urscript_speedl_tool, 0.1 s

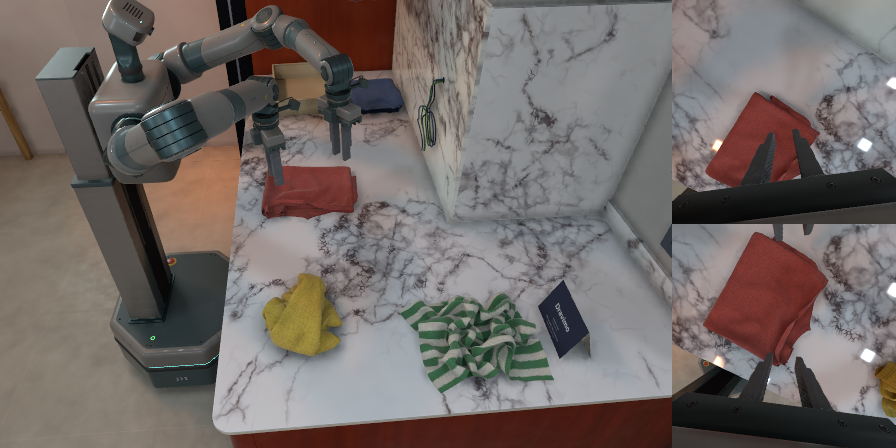R -172 829 1141, 6 100 1, 40 -2 -92, 40. L 11 818 1241, 5 100 1, 68 -2 -73, 32. Base. Camera 959, 0 66 75, 100 1 0

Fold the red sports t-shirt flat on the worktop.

speedl(in_tool([-0.026, -0.016, 0.055, -0.01, 0.03, 0.35]), a=5) # right
rq_move(176) # right
speedl(in_tool([-0.046, 0.080, 0.066, -0.03, 0.03, 0.71]), a=5) # left
rq_move(191) # left
set_base([0.000, 0.000, 0.00])
